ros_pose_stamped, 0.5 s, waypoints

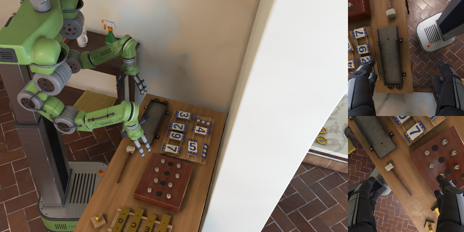R 401 -226 1011, 11 18 -98, 66 -75 -7, 126, tips 18 -74 147, 18 74 147, -18 74 147, -18 -74 147. L 360 149 1011, 8 -24 -97, -89 41 -17, 126, tips 18 74 147, 18 -74 147, -18 -74 147, -18 74 147. Base. Camera 448 -1227 2209, 8 70 -71, 100 -3 8
right_pose: {position: {x: 0.4009, y: -0.2265, z: 1.0114}, orientation: {x: -0.932, y: -0.346, z: -0.082, w: 0.068}}
right_gripper: {position: 0.1261}
right_thumb: {thumb_x: 0.0184, thumb_y: -0.0738, thumb_z: 0.1467}
right_index: {index_x: 0.0184, index_y: 0.0736, index_z: 0.1467}
right_middle: {middle_x: -0.0184, middle_y: 0.0736, middle_z: 0.1467}
right_ring: {ring_x: -0.0184, ring_y: -0.0736, ring_z: 0.1467}
left_pose: {position: {x: 0.3601, y: 0.1487, z: 1.0114}, orientation: {x: 0.527, y: -0.840, z: 0.123, w: 0.030}}
left_gripper: {position: 0.1261}
left_thumb: {thumb_x: 0.0184, thumb_y: 0.0740, thumb_z: 0.1466}
left_index: {index_x: 0.0184, index_y: -0.0741, index_z: 0.1465}
left_middle: {middle_x: -0.0184, middle_y: -0.0741, middle_z: 0.1465}
left_ring: {ring_x: -0.0184, ring_y: 0.0741, ring_z: 0.1465}
base: {forward: 0.0000, left: 0.0000, turn_left: 0.000}

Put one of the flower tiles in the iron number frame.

right_pose: {position: {x: 0.4010, y: -0.2245, z: 1.0114}, orientation: {x: -0.932, y: -0.346, z: -0.082, w: 0.067}}
left_pose: {position: {x: 0.3602, y: 0.1507, z: 1.0114}, orientation: {x: 0.527, y: -0.840, z: 0.123, w: 0.030}}
base: {forward: 0.0813, left: 0.0180, turn_left: 0.078}
